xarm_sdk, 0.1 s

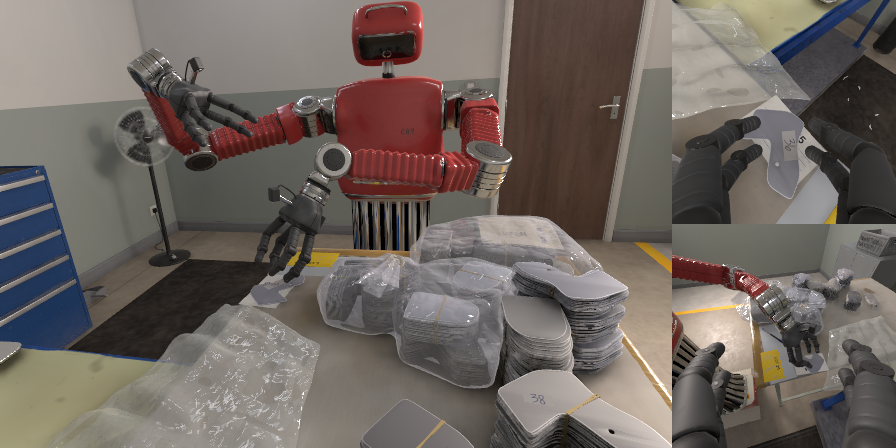R 485 -294 303, 20 81 -55, 97 -23 1, 126, tips 18 -74 147, 18 74 147, -18 74 147, -18 -74 147. L 609 -173 50, 44 -44 -78, -71 -71 0, 53, tips 18 34 146, 18 -34 147, -18 -33 147, -18 34 146. Camera 1278 123 382, -92 -23 -33, -22 97 -6
right.set_servo_cartesian([485.4, -294.0, 303.3, 178.5, -56.7, 78.2])
right.set_gripper_position(850)
right.move_thumb(18.4, -73.8, 146.7)
right.move_index(18.4, 73.6, 146.7)
right.move_middle(-18.4, 73.6, 146.7)
right.move_ring(-18.4, -73.6, 146.7)
left.set_servo_cartesian([608.9, -173.2, 49.6, 179.9, -38.9, -44.9])
left.set_gripper_position(354)
left.move_thumb(18.4, 34.4, 146.4)
left.move_index(18.4, -34.1, 146.6)
left.move_middle(-18.4, -33.3, 146.8)
left.move_ring(-18.4, 33.8, 146.4)

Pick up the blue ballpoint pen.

right.set_servo_cartesian([485.3, -293.8, 303.3, 178.3, -56.8, 78.3])
left.set_servo_cartesian([603.7, -168.0, 89.0, 179.9, -38.8, -44.9])
left.set_gripper_position(355)
left.move_thumb(18.4, 34.5, 146.3)
left.move_index(18.4, -34.3, 146.5)
left.move_middle(-18.4, -32.9, 146.4)
left.move_ring(-18.4, 33.6, 146.1)
